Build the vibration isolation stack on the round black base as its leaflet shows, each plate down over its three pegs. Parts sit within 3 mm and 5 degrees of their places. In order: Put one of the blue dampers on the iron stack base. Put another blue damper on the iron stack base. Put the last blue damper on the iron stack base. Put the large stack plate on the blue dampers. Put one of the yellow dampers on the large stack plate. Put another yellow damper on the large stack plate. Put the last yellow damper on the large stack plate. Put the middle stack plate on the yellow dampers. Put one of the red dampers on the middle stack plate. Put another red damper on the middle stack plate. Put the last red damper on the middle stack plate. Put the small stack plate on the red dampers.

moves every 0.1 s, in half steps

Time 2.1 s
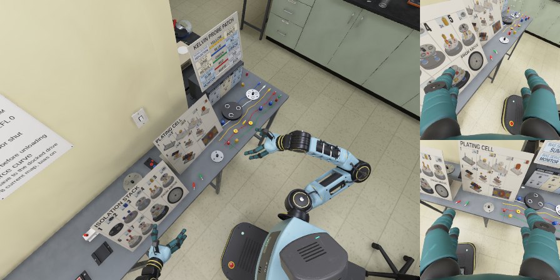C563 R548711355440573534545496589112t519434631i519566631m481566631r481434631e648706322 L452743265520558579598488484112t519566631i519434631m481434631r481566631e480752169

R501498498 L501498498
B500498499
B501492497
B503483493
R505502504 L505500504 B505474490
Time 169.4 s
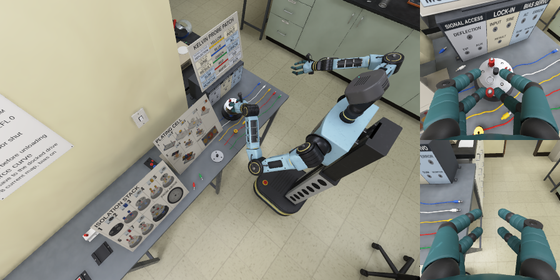C563 R648764528443562554569500572026t519479631i519521631m481521631r481479631e745704470 L537764450472567569593500537029t519523631i519478631m481487630r481514630e564766348

hold
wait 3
L494500508
L490502521
L485504531
L485506537
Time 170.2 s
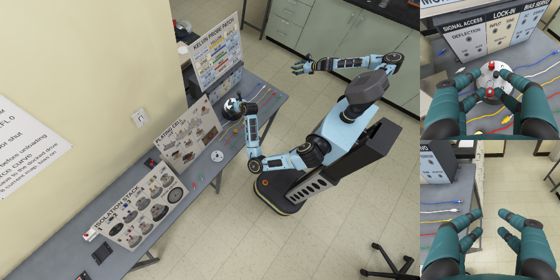C563 R648764528443562554569500572026t519479631i519521631m481521631r481479631e745704470 L536764453472567569593500537029t519523631i519478631m481487630r481514630e563766350

L487512532
L488518525
L494520514
L499522504
L500520497
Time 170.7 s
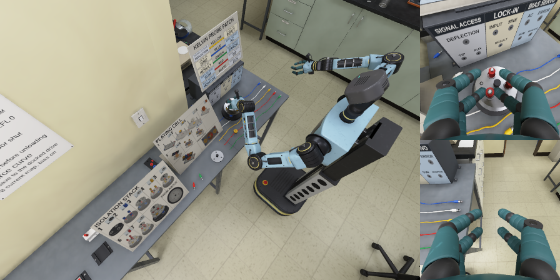C563 R648764528443562554569500572026t519479631i519521631m481521631r481479631e745704470 L534769459473567569593500537029t519523631i519478631m481487630r481514630e563765354

L500516497
L500512497
L500510497e508508500
hold
hold
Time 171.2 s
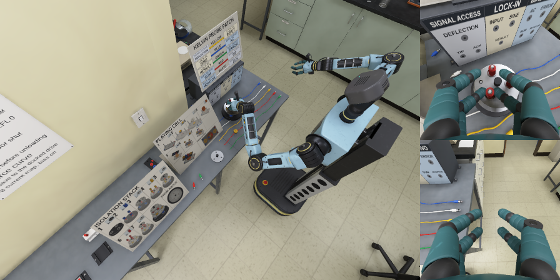C563 R648764528443562554569500572026t519479631i519521631m481521631r481479631e745704470 L534772459472567569593500537029t519523631i519478631m481487629r481514630e565767353

L500500497
hold
hold
Lm500492500r500508500
Lm500494499r500506499
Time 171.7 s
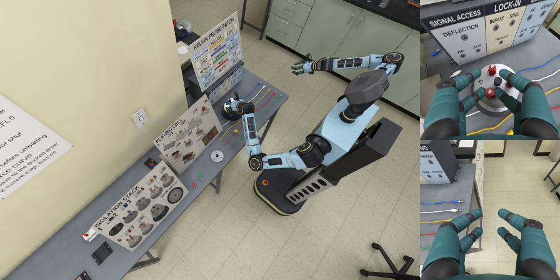C563 R648764528443562554569500572026t519479631i519521631m481521631r481479631e745704470 L534772459472567569593500537029t519523631i519478631m481486629r481514630e565767353

Lm500494498r500506498
Lm500493500r500507500
Lm500497501r500503501
Lm500498502r500501502
Lm500500502
hold
Lr500500501
Lr500500501
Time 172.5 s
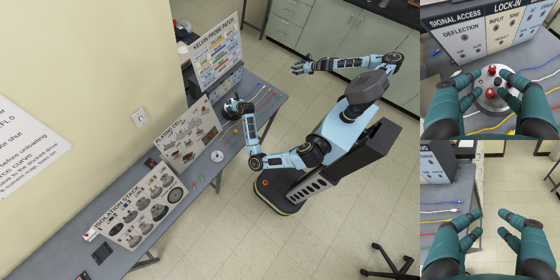C563 R648764528443562554569500572026t519479631i519521631m481521631r481479631e745704470 L534772459472567569593500537029t519523631i519478631m481478631r481522631e565767353

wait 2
L500482497
L502464493
L510450473
L519450448500496500500
L527464418500484500500e504512449
